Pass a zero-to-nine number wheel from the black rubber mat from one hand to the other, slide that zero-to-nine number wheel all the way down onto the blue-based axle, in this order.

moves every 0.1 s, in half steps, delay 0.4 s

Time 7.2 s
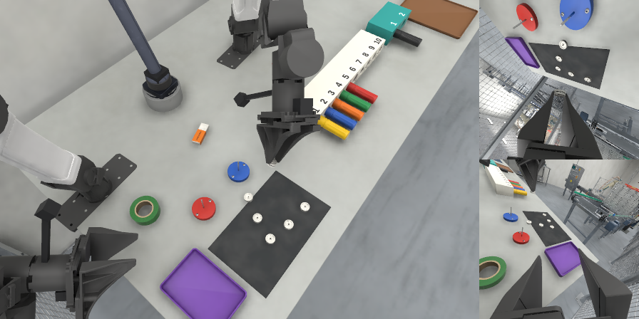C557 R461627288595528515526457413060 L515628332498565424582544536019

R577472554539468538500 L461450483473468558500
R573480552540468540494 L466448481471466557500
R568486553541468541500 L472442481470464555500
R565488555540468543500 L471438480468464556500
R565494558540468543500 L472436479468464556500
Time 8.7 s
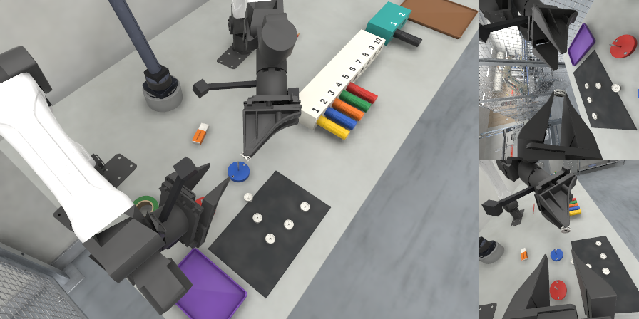C557 R495616319552541575577516438043 L503615327498537407507593536019

R506494498503500500500
hold
L498490501
R509494498
R520492499507502502500
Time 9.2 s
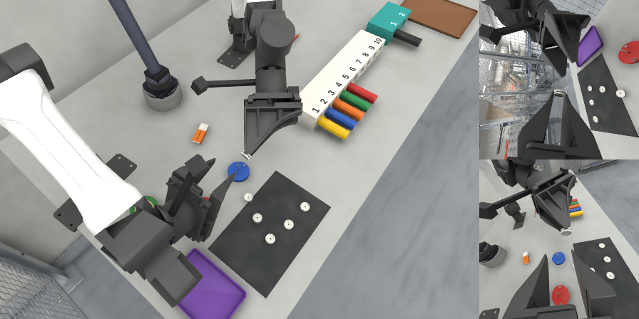C557 R496616319552540576576519438043 L504613326499534406502594534019

R532490502511504504500 L497490503496500501500
R548488508519504508500
R557484510523506510500
R560484511526506513500 L498492501
R556482509526508513500 L500494500497500500500
R549484507523508510500
R541484503519508508500
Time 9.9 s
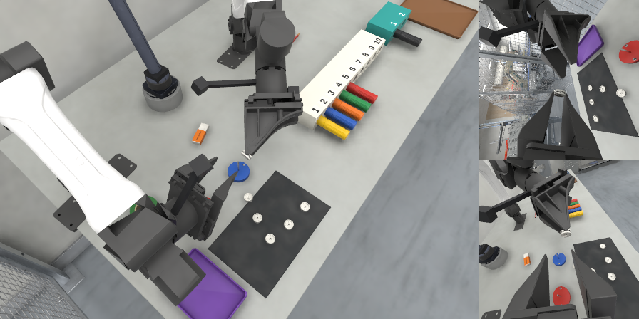C557 R497615320551540576576522438043 L504613326499534406502594534019

hold
R524490498
R516492497508502501500
R509494498506502501500
R506496501
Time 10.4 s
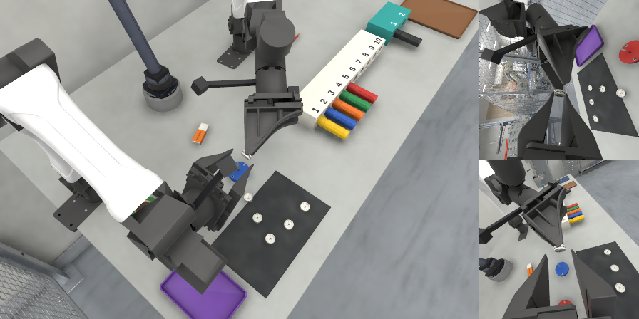C557 R504614323550535579572533440043 L504613326499534406502594534019

hold
hold
R506496501503500500472
hold
hold
R506496498502500499500
